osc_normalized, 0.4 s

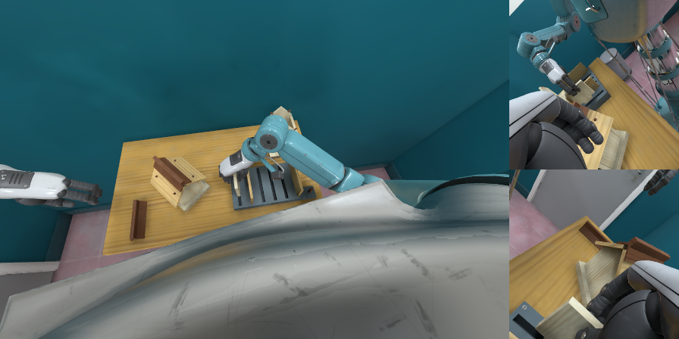R 327 -27 121, 1 0 -100, 14 99 0, 5, tips 15 38 124, 21 58 126, 4 58 125. L 327 338 239, 0 0 -100, 10 99 0, 38, tips 15 -20 124, 21 -73 125, 4 -73 125. Base. Camera 95 -18 651, 42 -13 -90, -29 -96 0

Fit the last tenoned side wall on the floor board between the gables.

[0.078, -0.122, 0.388, 0.058, -0.009, -0.030, 1.00, -0.005, -0.001, 0.006, 0.004, -0.008, -0.002, -0.002, -0.013, -0.003, 0.000, 0.000, 0.000, 0.000, 0.000, 0.000, 0.21, 0.000, 0.000, 0.000, 0.000, 0.000, 0.000, 0.000, 0.000, 0.000, 0.000, 0.000, 0.000]
